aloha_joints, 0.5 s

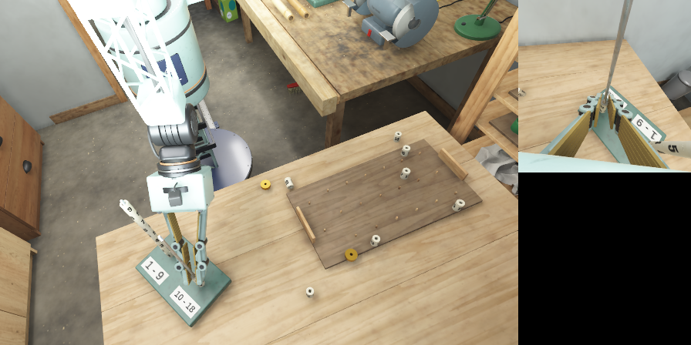R joints 0 58 130 19 -49 4, 794 -89 92, 62 -25 -74, -37 -93 0, 16. Torso joints 240. Camera 1100 46 805, -57 12 -81, 36 93 -12
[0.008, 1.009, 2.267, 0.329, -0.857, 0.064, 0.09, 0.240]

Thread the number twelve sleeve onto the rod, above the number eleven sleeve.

[0.008, 1.011, 2.269, 0.327, -0.865, 0.068, 0.17, 0.240]
